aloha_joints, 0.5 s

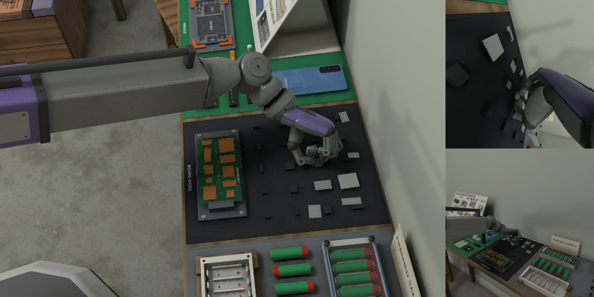R joints -6 72 252 -58 -55 38, 827 -64 7, -13 -61 -78, 96 -27 5, 0, tips 17 36 105, 19 58 104, 7 36 87, -8 32 78, -18 32 70. Torso joints 698. Base. Camera 553 -608 908, 10 58 -81, 95 -30 -10
[-0.110, 1.254, 0.252, -1.009, -0.969, 0.659, 0.00, 0.017, 0.036, 0.105, 0.019, 0.058, 0.104, 0.007, 0.036, 0.087, -0.008, 0.032, 0.078, -0.018, 0.032, 0.070, 0.698, 0.000, 0.000, 0.000]

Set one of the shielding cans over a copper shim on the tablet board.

[-0.110, 1.256, 0.251, -1.008, -0.969, 0.657, 0.00, 0.018, 0.039, 0.102, 0.020, 0.054, 0.102, 0.007, 0.032, 0.079, -0.008, 0.030, 0.072, -0.017, 0.030, 0.063, 0.698, 0.000, 0.000, 0.000]
